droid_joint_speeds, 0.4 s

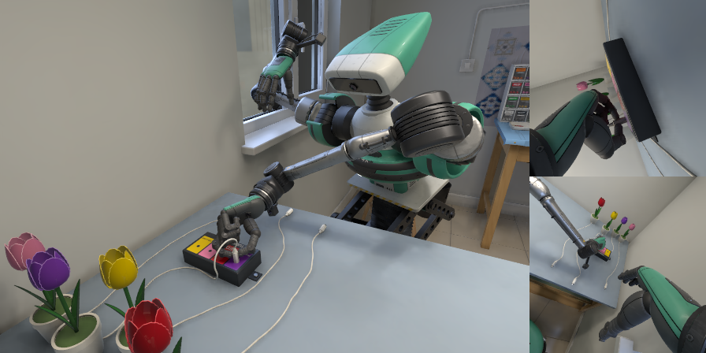R joints 145 64 -64 126 110 -101 53, 366 -163 297, 0 0 -100, 96 29 0, 96, tips 15 -12 123, 21 106 124, 4 106 125, -13 107 122, -28 104 102. L joints 132 16 -125 97 38 -77 43, 683 102 52, 48 76 -44, -85 53 -1, 2, tips 17 -34 106, 18 -58 109, 6 -45 62, -10 -43 56, -22 -42 51. Torso joints 106. Base. Camera 862 532 420, -48 -79 -38, -84 54 -6

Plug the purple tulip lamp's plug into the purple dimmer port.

[0.01, -0.01, 0.00, -0.01, 0.00, 0.00, 0.00, 0.00, 0.000, 0.000, 0.000, 0.000, 0.000, 0.000, 0.000, 0.000, 0.000, 0.000, 0.000, 0.000, 0.000, 0.000, 0.000, 0.11, 0.09, 0.13, 0.17, 0.27, 0.09, -0.05, 0.90, 0.000, 0.011, 0.003, -0.003, -0.016, 0.000, 0.000, 0.003, 0.011, 0.000, 0.003, 0.011, -0.001, 0.003, 0.007, -0.001, 0.000, 0.000, 0.000]
